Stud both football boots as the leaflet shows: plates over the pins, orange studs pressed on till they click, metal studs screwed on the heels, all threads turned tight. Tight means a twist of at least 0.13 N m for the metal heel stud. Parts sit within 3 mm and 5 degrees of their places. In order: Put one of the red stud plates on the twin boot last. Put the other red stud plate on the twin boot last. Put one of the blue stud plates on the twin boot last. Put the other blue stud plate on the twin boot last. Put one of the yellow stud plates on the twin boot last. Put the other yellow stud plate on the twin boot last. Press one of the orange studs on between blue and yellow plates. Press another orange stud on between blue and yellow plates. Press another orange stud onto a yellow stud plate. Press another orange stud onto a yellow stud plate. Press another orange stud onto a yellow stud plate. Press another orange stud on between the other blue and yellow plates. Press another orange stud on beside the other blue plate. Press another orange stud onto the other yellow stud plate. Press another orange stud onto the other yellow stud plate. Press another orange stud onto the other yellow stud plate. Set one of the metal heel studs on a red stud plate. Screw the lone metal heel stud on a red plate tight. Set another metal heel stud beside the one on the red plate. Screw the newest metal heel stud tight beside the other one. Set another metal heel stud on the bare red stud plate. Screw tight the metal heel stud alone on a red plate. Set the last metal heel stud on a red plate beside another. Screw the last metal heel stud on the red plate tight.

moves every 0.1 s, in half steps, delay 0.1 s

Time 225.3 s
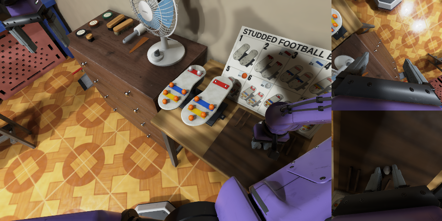C556 R569666314500600500401500514031e565537273 L404568360500600500401500489094e383507279

hold
R500500500500500500469
hold
hold
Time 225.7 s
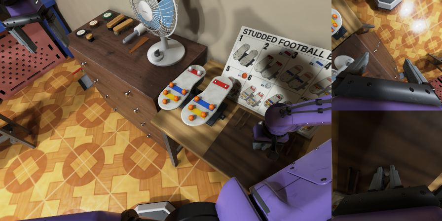C556 R570667314500600500401500514017e566538273 L404568360500600500401500489094e383507279

hold
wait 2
R498482500
R498460502500496500500
R495434508500480500500
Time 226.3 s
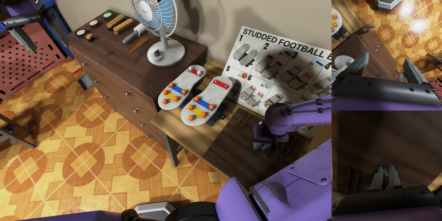C556 R569666314500600500401500514017e565537273 L404568360500600500401500489094e383507279

R491416513500460500500
R486408521500432500500e490444469
R482408529500408498500e481442483
R479416535498392498500e476448494
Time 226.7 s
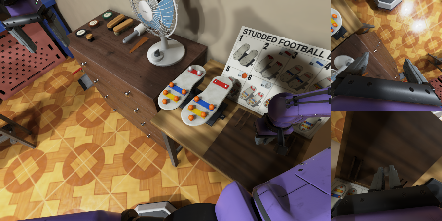C556 R568653316500600501400500490017e564528268 L404568360500600500401500489094e383507279

R477426540498384498500e476458500
R475436542498382500500e478468504
R475444544500382500500e488482499
R475450544500382500500e498492496
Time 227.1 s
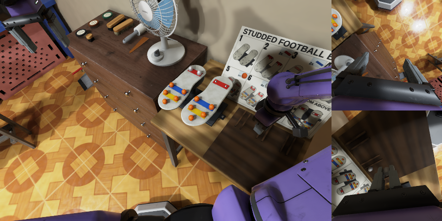C556 R565642322500600500425500434017e560522269 L403568360500600500401500489094e383507279

R474454546500382500500e502500496
R474458546500382500500e508510497
R472462550500382500500e514522495
R470466550500384500500e520532496
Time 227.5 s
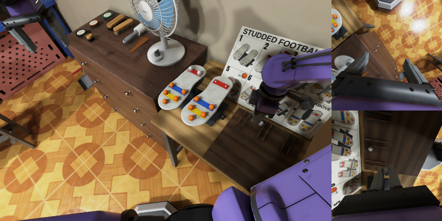C556 R561634329500600500480500402017e561523268 L404568360500600500401500489094e383507279

R470468552500384500500
R470470552500384500500
R470472554500382500500
R467472558502382500500
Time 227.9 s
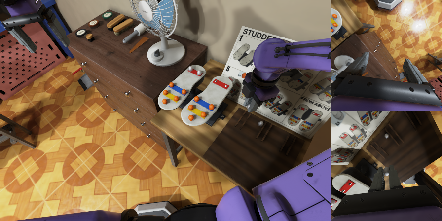C556 R556630337500600499536499407017e563527268 L404568360500600500401500489094e383507279

R465474562502382500500
R463476567502382500500
R461478569500386500500
R463482561500404500500
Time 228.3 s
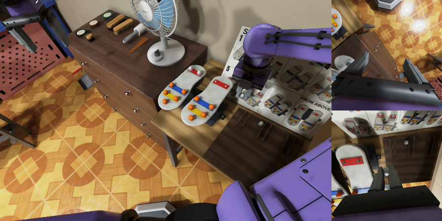C556 R550625347500600500589500454017e562532275 L404568360500600500401500489094e383507279

R468486554500424500500e485522537
R465486558502438500500
R463488565502444500500
R468490554502458502500
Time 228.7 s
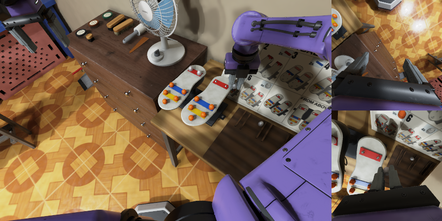C556 R546623356501600499600499492017e560535280 L403568360500600500401500489094e383507279

hold
hold
hold
hold
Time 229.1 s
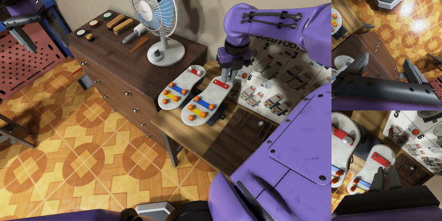C556 R542622362500600500599500511017e556536286 L403568360500600500401500489094e383507279

hold
R500516502
R500530502
R500538500
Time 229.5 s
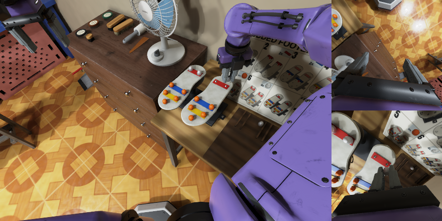C556 R542622362500600500599500511017e556536286 L404568360500600500401500489094e383507279

R500536500
R500530500
R500522500
R500516500
